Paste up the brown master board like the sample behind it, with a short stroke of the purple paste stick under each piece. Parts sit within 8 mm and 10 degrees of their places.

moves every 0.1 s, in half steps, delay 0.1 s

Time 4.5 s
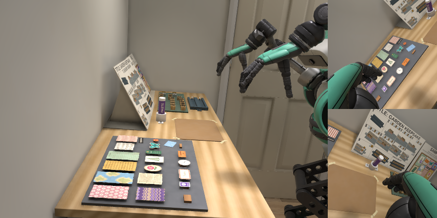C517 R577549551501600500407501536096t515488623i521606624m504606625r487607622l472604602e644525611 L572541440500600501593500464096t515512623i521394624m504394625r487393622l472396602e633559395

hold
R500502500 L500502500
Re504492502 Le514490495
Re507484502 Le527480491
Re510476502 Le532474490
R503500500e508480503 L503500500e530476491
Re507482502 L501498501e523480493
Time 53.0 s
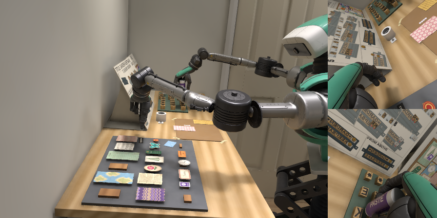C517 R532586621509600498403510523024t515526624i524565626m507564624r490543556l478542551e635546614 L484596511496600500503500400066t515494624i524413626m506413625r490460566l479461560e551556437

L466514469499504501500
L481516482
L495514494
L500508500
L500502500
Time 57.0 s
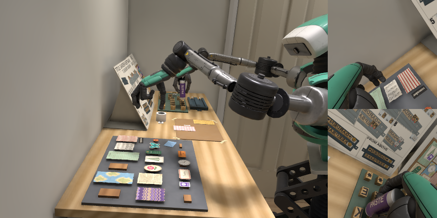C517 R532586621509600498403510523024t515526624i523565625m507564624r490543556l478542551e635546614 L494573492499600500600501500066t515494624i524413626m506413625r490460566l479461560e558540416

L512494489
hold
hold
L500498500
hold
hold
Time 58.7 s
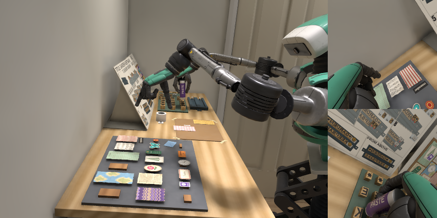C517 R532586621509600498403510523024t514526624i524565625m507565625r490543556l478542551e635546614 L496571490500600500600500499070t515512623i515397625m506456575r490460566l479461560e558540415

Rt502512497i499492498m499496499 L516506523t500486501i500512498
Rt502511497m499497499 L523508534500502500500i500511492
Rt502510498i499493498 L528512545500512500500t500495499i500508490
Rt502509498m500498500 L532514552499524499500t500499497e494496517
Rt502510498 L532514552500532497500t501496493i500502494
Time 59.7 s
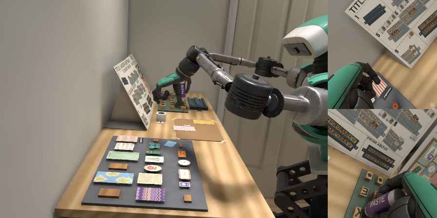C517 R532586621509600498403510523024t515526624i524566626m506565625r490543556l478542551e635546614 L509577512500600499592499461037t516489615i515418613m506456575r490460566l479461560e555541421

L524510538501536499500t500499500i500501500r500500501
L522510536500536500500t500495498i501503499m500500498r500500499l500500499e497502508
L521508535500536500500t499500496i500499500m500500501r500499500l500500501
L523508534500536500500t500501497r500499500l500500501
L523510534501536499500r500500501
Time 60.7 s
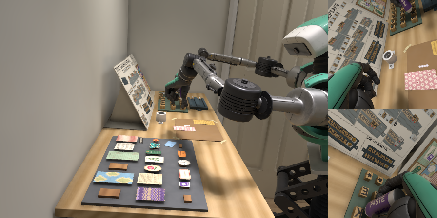C517 R532586621509600498403510523024t515526624i524566626m506565625r490543556l478542551e635546614 L521583533500600499544499410036t516488612i515418612m506456575r490460567l478461560e552547430

L525516539501536499500e493508531
L526520541500536500500
L526524544500536500500
L528530545500536500500
L526542541500528500500
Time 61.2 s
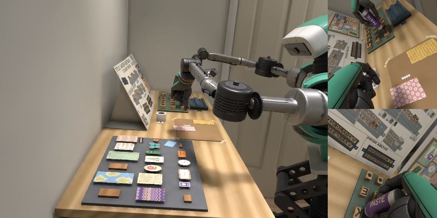C517 R532586621509600498403510523024t515526624i524565626m506565625r490543556l478542551e635546614 L528589545500600499511499401036t516488612i515418612m506456575r490460567l478461560e550551440

L523550534500520500500
L513550520
L505544509
L501532501e501508499
L501520499
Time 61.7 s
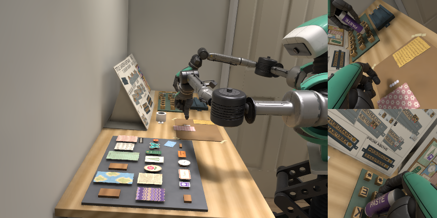C517 R532586621509600498403510523024t515526624i524566626m506565625r490543556l478542551e635546614 L531602550500600499502499400036t515488612i515418612m506456575r490460567l478461560e550556445

hold
hold
L500500500
hold
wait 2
L500504500
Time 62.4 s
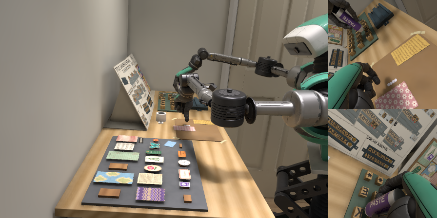C517 R532586621509600498403510523024t515526624i524565626m506565625r490543556l478542551e635546614 L531603549500600499502499400036t516488612i515418612m506456575r490460567l478461560e550556445

L499510499
L496518498
L494526497
L494532497
L496532498
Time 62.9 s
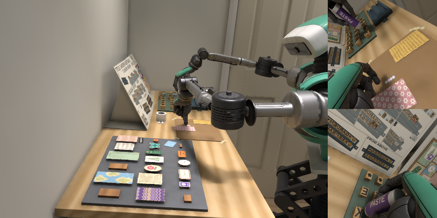C517 R532586621509600498403510523024t515526624i524566626m506565625r490543556l478542551e635546614 L531607549500600499502499400036t516488612i515418612m506456575r490460567l478461560e550558445

L499528499
L500522500
L500514500
L500508500
L501508499
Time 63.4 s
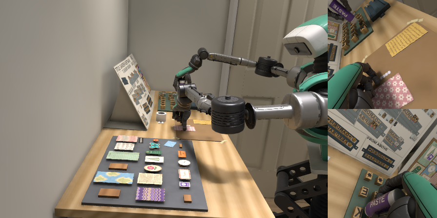C517 R532586621509600498403510523024t515526624i524566626m506565625r490543556l478542551e635546614 L530613549500600499502499400036t515488612i515419612m506456575r490460567l478461560e551561445

hold
hold
Lt501495495i501505496
L500510500t500498500i501502500m500500499r500500499l501500499
Lt500498500m500500498r500500498l501500498
L500506497t499499500i500500501m500500497r500500497
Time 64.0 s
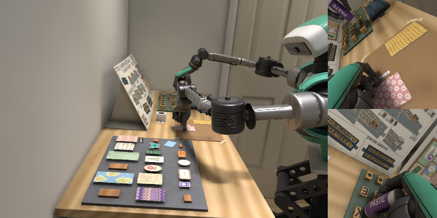C517 R532586621509600498403510523024t515526624i524565626m506565625r490543556l478542551e635546614 L530614549500600499503499400032t516486610i516422610m506456574r490460566l479461559e551562445

hold
hold
Ll500499499
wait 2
L499504499
L499500499
L501492499t500499500i500501500m500500499
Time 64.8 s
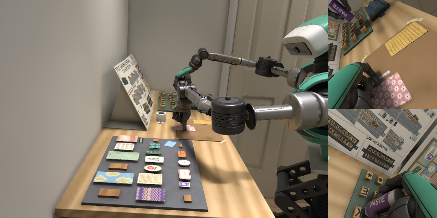C517 R532586621509600498403510523024t515526624i524565626m506565625r490543556l478542551e635546614 L530614549500600499502499400032t515486609i516421610m506456572r490460564l479460557e551562445

L501482499
L500472500i500501499e497482500
L500468500
L501470499t501499498i501501498m500500503r500500503l500501503
L501478499t500499500i500501500r500500502l500501502
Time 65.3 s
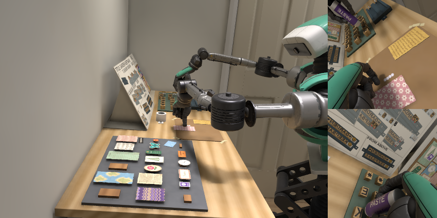C517 R532586621509600498403510523024t515526624i524565626m506565625r490543556l478542551e635546614 L530608549500600499503499400031t515485609i516422609m506456571r490460564l479460557e550558444

Rt500508498m501497499 L500488500t500499500m500500501r500500501l500500501
Lt500501500i500499500m500500501r500500501l500500501
Lt500500499i500500499m500501500r500500499l501500500
Rt501510498 Lm500500499l500500499
Rt501512497m500496498 Lr500500498
Ri498493498 L501500501t500501501i500499501r500500499
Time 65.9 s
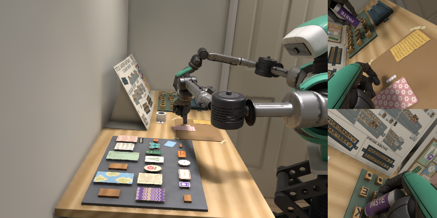C517 R532586621509600498403510523025t514525624i524565625m507564625r490543556l478542551e635546614 L530606549500600499502499400030t515484608i516423608m506456573r490460565l479461558e550558444

L501502501t500503503i500497503m500500501r500500501l500500501
Rt502513497i498492497 L503504503t499504504i499496505m500500502r500500502
Rt502514497i499491497m500495498
Rt502515496
Rt502516496i499490497m499494498 L500500500
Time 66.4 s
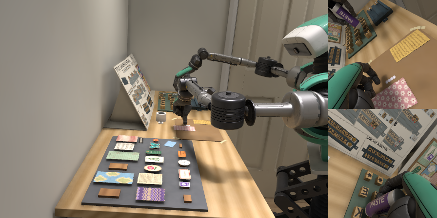C517 R532586621509600498403510523024t515526624i523565625m507564625r490543556l478542551e635546614 L530607550500600499502499400036t515488612i515418613m506456574r490460566l478461559e550558445

Rt502517496
hold
hold
L500502500
Rt502515496m500495498 L500508500501502499500
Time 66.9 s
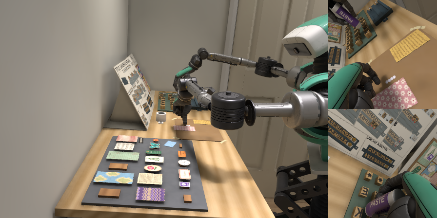C517 R532586621509600498403510523024t515526624i524565625m506564625r490543556l478542551e635546614 L530607550500600499502499400036t515488612i515418613m506456574r490460566l478461559e550558445

Rt502514496i498491497 L499516499
Rt502513497i498491498 L500522497500502500500
L500524497
Rt501515496 L500520500
L500514500
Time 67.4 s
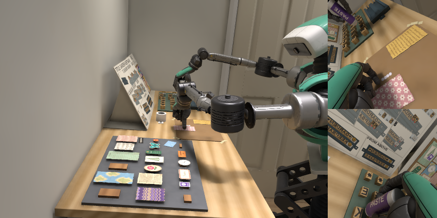C517 R532586621509600498403510523024t515526624i523565625m506564624r490543556l478542551e635546614 L530612549500600499501499400036t515488612i515418613m506456574r490460566l478461559e550561445

L500508500500502500500
Rt501513497i499491497m500496498 L501506499
hold
hold
L501506499t501495495i501504495
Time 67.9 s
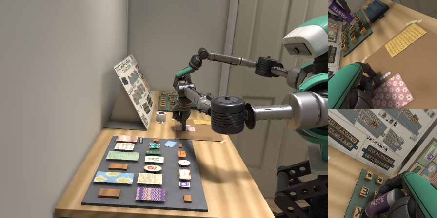C517 R532586621509600498403510523024t515526624i523565625m506564624r490543556l478542551e635546614 L530613550500600500500500400036t515488612i515419613m506456574r490460566l478461559e550562445

Rt501515496 L501508499
Li501505496
Rt502516496i499490497m500495498 L500502500t500501502i500501501
L500502500t499501502m500500499r500500499l501500499
Rt502516496m500494498 Lm500500498r500500498
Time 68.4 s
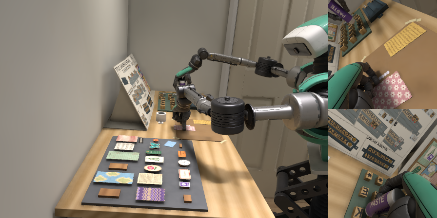C517 R532586621509600498403510523024t514526624i524565625m506564624r490543556l478542551e635546614 L530614550500600499500499400032t516486609i515421609m506456574r490460566l478461559e551562445

Lt499499500i500502499
Lm500500498r500499498l500500499
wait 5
Rt502515496i498491497m500495498 L499504499
hold
hold
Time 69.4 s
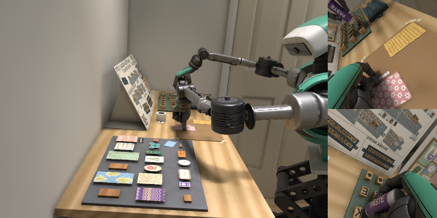C517 R532586621509600498403510523024t515526624i523565625m506564624r490543556l478542551e635546614 L530614550500600499500499400032t515486609i516421609m506456571r490459563l479461558e551562446

hold
Rt502517495i499490497m500494498 L499502499
L499498499
L499490499
L501480499
L501472499
